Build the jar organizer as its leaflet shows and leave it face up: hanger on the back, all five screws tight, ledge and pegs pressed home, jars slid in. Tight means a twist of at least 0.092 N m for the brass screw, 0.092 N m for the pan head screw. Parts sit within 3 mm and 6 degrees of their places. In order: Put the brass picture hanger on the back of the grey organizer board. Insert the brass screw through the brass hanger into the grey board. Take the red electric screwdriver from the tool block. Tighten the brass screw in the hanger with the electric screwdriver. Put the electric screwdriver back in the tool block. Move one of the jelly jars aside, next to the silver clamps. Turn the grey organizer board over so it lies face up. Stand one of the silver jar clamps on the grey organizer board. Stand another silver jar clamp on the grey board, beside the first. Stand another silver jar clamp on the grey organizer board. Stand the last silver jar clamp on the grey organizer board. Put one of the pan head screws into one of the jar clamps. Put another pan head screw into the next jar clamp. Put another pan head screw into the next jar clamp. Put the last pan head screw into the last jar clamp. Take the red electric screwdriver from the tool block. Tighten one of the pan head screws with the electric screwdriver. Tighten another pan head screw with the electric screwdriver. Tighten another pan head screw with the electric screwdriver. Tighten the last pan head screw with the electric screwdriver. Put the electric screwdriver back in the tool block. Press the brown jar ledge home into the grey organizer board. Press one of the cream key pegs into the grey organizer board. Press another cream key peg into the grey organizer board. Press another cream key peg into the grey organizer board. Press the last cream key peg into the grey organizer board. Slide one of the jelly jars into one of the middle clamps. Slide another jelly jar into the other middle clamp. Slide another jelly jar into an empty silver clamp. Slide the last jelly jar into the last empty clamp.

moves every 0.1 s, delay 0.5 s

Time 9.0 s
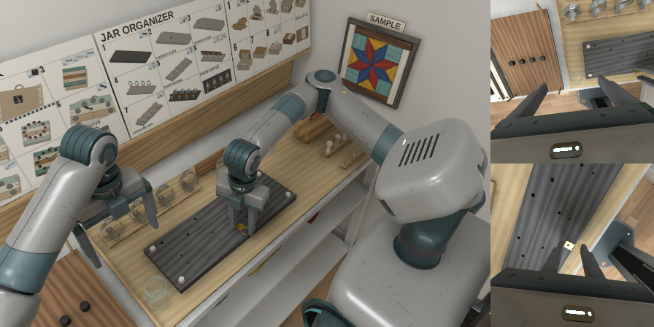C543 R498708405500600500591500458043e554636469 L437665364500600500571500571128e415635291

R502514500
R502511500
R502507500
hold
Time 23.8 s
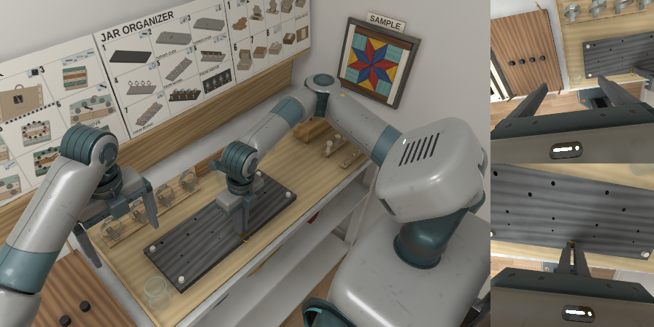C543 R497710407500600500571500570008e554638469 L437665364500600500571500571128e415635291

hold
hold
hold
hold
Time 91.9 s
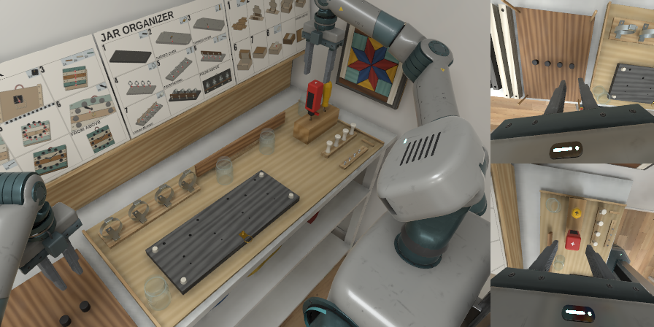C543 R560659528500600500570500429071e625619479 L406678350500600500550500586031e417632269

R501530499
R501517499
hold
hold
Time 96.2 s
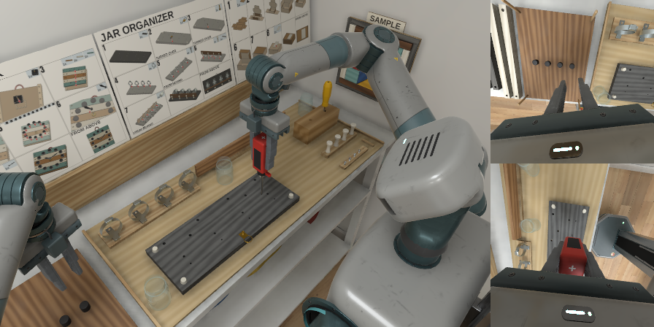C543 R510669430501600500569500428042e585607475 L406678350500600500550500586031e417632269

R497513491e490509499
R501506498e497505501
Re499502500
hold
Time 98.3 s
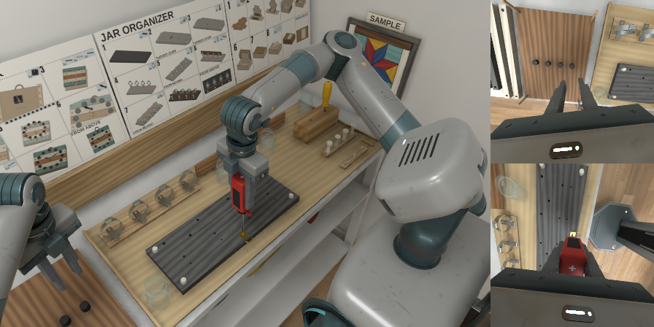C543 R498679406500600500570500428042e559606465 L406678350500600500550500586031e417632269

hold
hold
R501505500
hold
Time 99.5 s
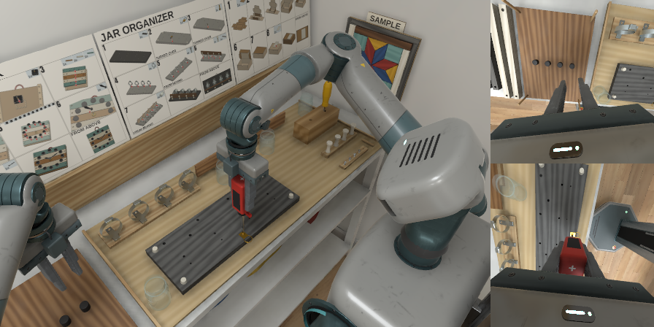C543 R498680406500600500570500428042e559607465 L406678350500600500550500586031e417632269

R501504500
hold
R501504500
hold
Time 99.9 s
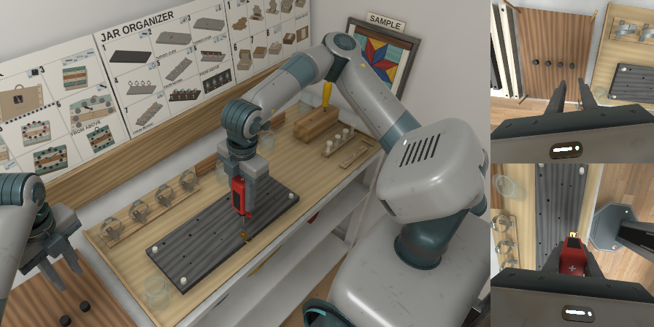C543 R498680406500600500570500428042e559608465 L406678350500600500550500586031e417632269

hold
R502504500
hold
hold
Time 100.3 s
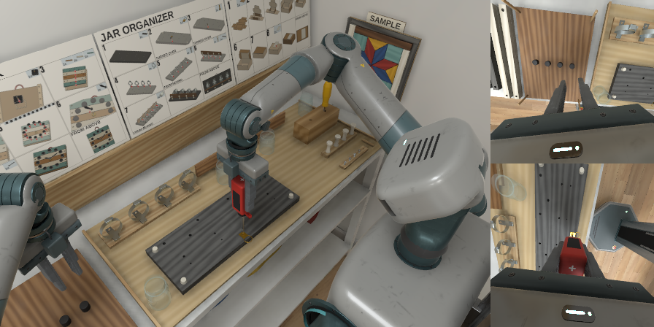C543 R498680406500600500570500428042e559608465 L406678350500600500550500586031e417632269

R501504500
hold
R501504500
hold
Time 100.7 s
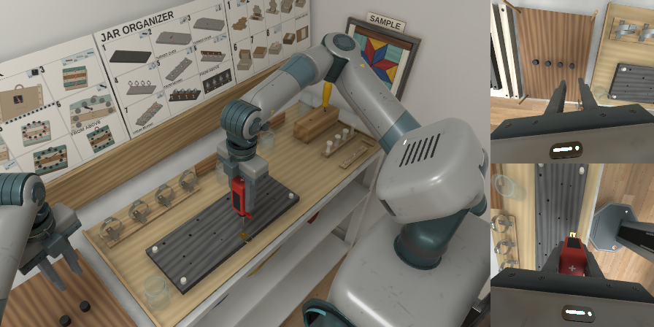C543 R498681406500600500570500428042e559608465 L406678350500600500550500586031e417632269

hold
hold
R501504500
hold
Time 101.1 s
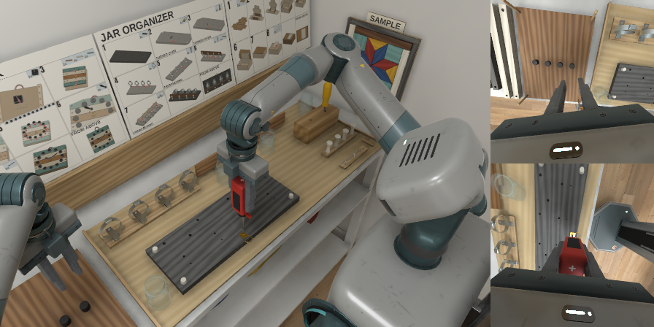C543 R498681406500600500570500428042e559608465 L406678350500600500550500586031e417632269

hold
hold
R502504500
hold
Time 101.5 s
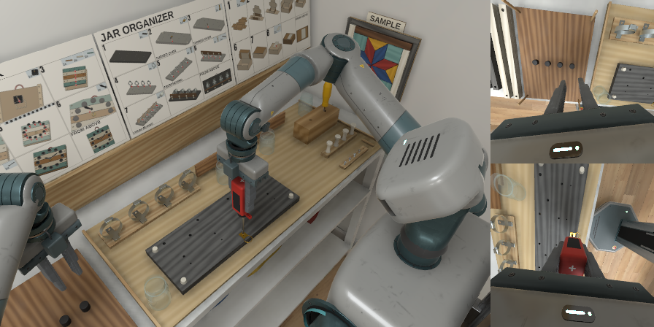C543 R498681406500600500570500428042e558608465 L406678350500600500550500586031e417632269

hold
R501505500
hold
hold
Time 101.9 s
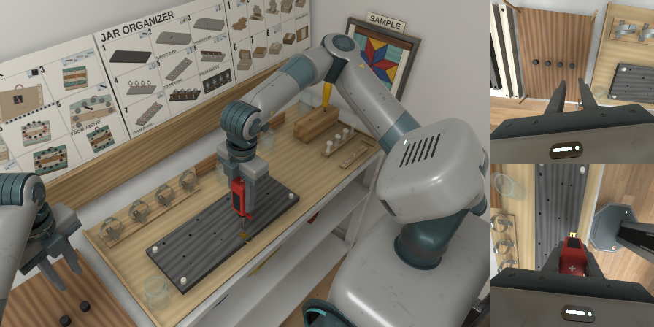C543 R498681406500600500570500429042e558609465 L406678350500600500550500586031e417632269

hold
R501506500
hold
hold
hold
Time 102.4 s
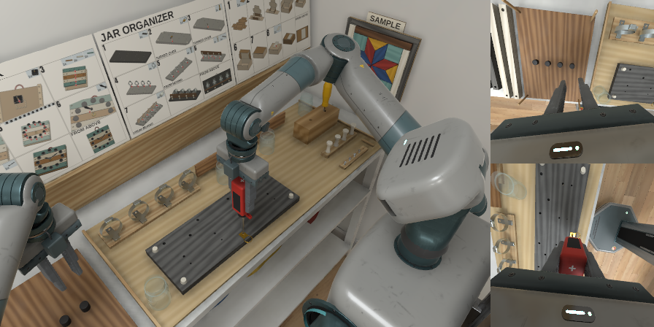C543 R498681406500600500571500430042e558609465 L406678350500600500550500586031e417632269

hold
R502502501500500500500
R502498501500498500500
R502497501
R502496500
R502489500500499501500
R502481500
R502470500e504483495
R502464501
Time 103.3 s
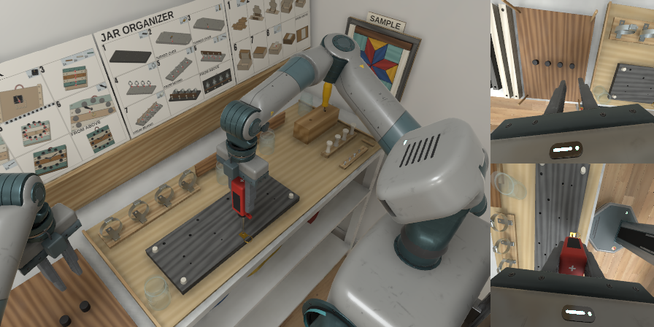C543 R498681406500600500571500430042e559609465 L406678350500600500550500586031e417632269

R506457508
R511456518
R520467535500501500500
R527483548
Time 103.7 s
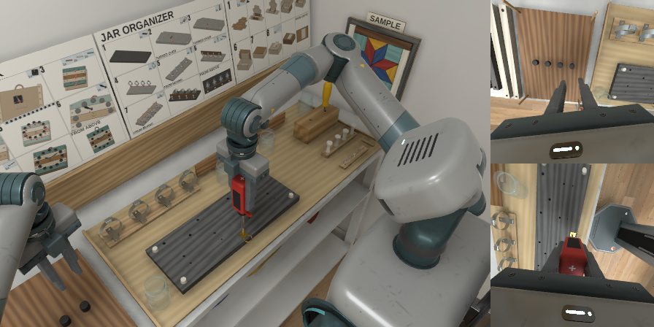C543 R498679406500600500572500431042e559608465 L406678350500600500550500586031e417632269

R531495556e548511521
R532499557e549513520
R532499557501501499500e548513517
R532499556e546514514
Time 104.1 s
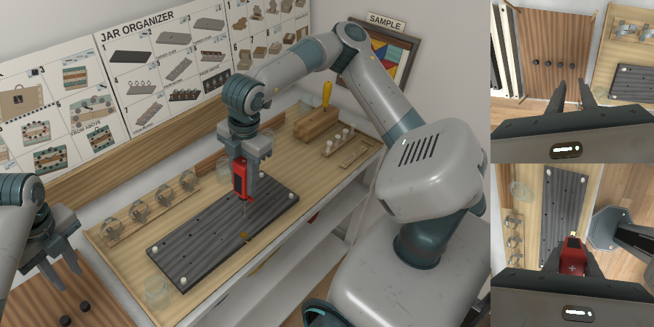C543 R500665409500600500572500431042e564600465 L406678350500600500550500586031e417632269

R532499557
R532498557
R532498557501501500500
R532498557
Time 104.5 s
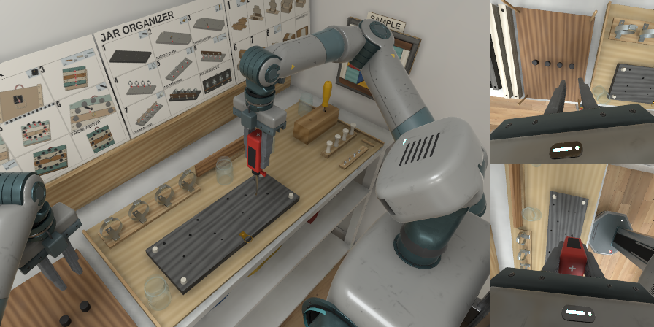C543 R509661428499600499572500431042e582603472 L406678351500600500550500586031e417632269

R532499557e537513503
R532499557e533512502
R531498557501501500500e529511501
R531498557e525510500
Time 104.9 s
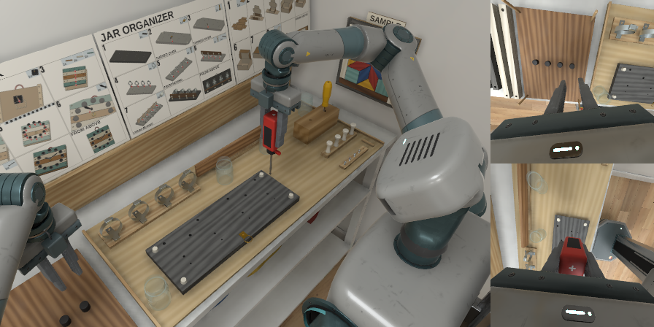C543 R520661448500600500571500430042e599609477 L406678350500600500550500586031e417632269

R531499557e522509499
R531499557e518508499
R531498557501501500500e515506499
R531498557
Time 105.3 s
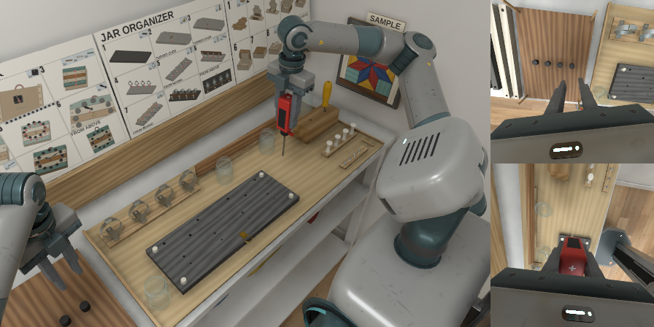C543 R530661467500600500571500429042e613614479 L406678350500600500550500586031e417632269

R531498557
R531498557
R530498556501501500500
R528500553
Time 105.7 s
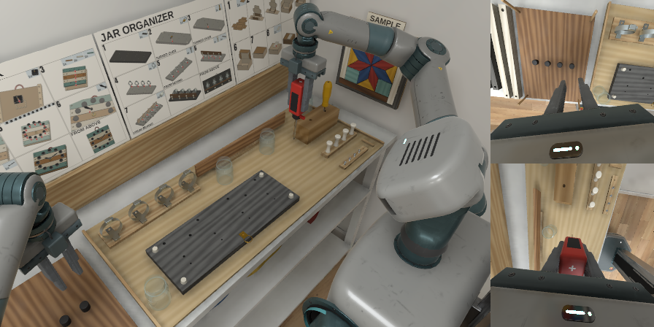C543 R542661491500600499570500429042e623618479 L406678350500600500550500586031e417632269

R521508538
R512515522
R504513508
hold
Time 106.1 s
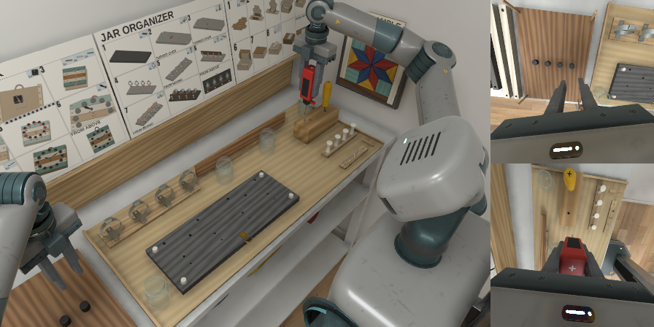C543 R553661512500600499570500428042e627620479 L406678351500600500550500586031e417632269

hold
hold
hold
hold
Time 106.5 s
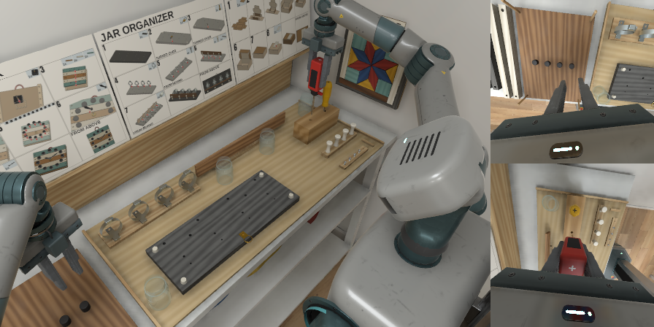C543 R561664527499600499569500428042e627622479 L406678351500600500550501586031e417632269

hold
R500497498
R499497497
hold
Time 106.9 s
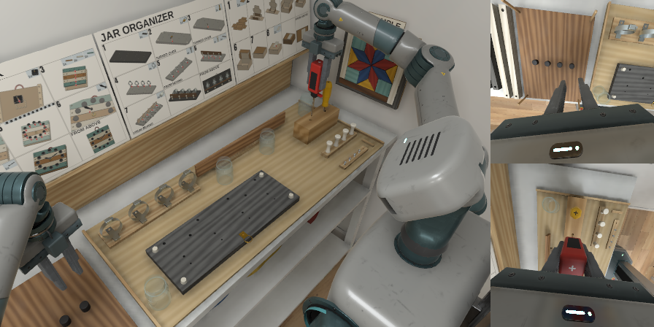C543 R561666528500600500569500428042e627623479 L406678351500600500550501586031e417632269

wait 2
R501503498
R501509498
R501513499
R501514499
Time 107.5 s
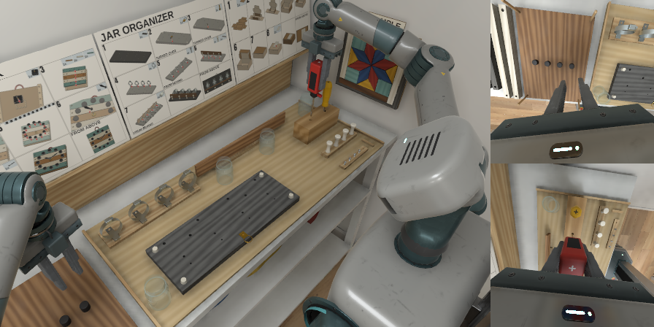C543 R561666528500600500569500428042e627623479 L406678351500600500550501586031e417632269

R500518499
R500522499
R500526499e501507501
R501528499
R501523499500500500500
